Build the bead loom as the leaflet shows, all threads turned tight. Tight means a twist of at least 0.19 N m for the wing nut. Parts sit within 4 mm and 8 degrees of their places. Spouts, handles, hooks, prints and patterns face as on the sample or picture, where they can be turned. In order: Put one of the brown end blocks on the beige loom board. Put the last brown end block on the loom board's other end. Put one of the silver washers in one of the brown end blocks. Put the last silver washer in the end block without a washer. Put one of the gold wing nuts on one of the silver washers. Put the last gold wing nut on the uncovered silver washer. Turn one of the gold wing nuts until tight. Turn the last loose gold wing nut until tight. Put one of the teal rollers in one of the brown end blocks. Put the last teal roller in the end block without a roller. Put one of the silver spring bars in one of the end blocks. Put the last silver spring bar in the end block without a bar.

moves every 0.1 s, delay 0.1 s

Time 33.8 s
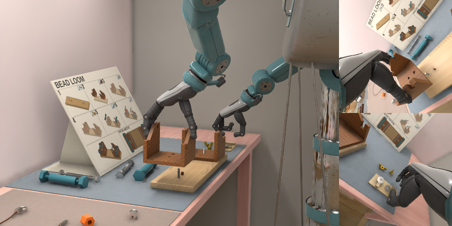C512 R549615699500600500407500536017t517525606i517570607m506544574e627521681 L498586590493598480594500465096t515517620i521392622m504397626e516493533

hold
L504503506500501500500
L507506513
L511509520501501499500
L512509521501502499500
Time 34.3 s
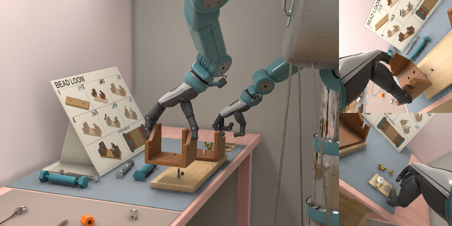C512 R549615699500600500407500536017t517525606i517570607m506544574e627521681 L500588593493598481593500464096t515517620i521392622m504397626e517496537

L510509517
L506508512
L503507506e503503509
L501507503e502501506
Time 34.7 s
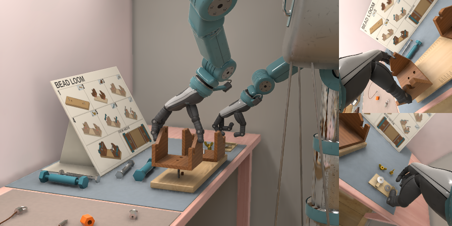C512 R549615699500600500407500536017t517525606i517570607m506544574e627521681 L504592599493598481593499463096t515517620i521392622m504397626e520499542

L500506500
L501505500
L500505500
L500504500
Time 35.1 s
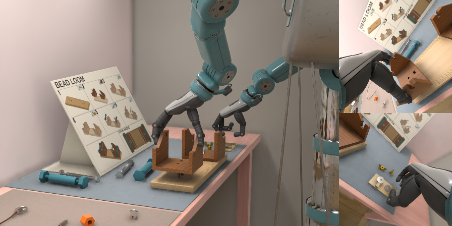C512 R549615699500600500407500536017t517525606i517570607m506544574e627521681 L504594600493598481593499463096t515517620i521392622m504397626e521500544

L500502500
hold
hold
hold
L500504500
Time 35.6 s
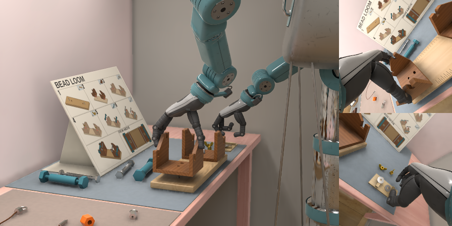C512 R549615699500600500407500536017t517525606i517570607m506544574e627521681 L504595600493598481593499463096t515517620i521392622m504397626e521500544

L500509500
L500511500
L500510500
L500508500
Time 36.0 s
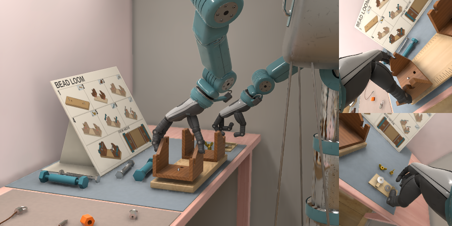C512 R549615699500600500407500536017t517525606i517570607m506544574e627521681 L504599600493598481593499463096t515517620i521392622m504397626e523503545

L500506500
hold
hold
hold
